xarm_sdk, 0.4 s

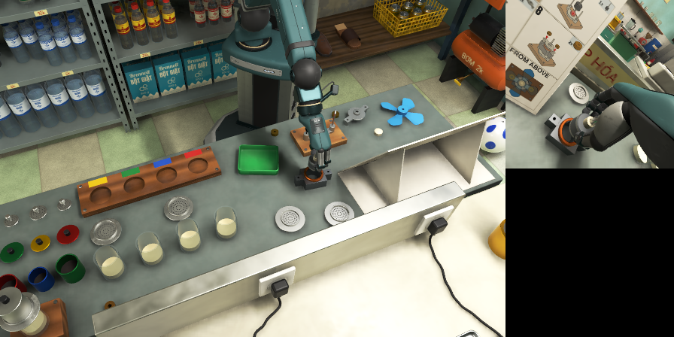R 551 413 898, -1 -1 -100, 78 62 -1, 32, tips 15 23 124, 24 70 125, 6 71 125. Base. Camera 1288 557 1784, -56 -26 -79, -41 91 0
arm.set_servo_cartesian([551.3, 413.5, 898.4, -179.4, -0.1, 128.6])
arm.set_gripper_position(287)
arm.move_thumb(15.4, 22.8, 124.5)
arm.move_index(24.4, 69.7, 125.1)
arm.move_middle(5.6, 70.7, 125.4)
base.move(0.0, 0.0, 0.0)

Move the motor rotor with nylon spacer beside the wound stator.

arm.set_servo_cartesian([554.7, 413.6, 878.0, -179.9, -0.2, 128.7])
arm.set_gripper_position(155)
arm.move_thumb(16.7, 41.8, 119.8)
arm.move_index(23.0, 60.8, 123.2)
arm.move_middle(5.5, 61.0, 122.2)
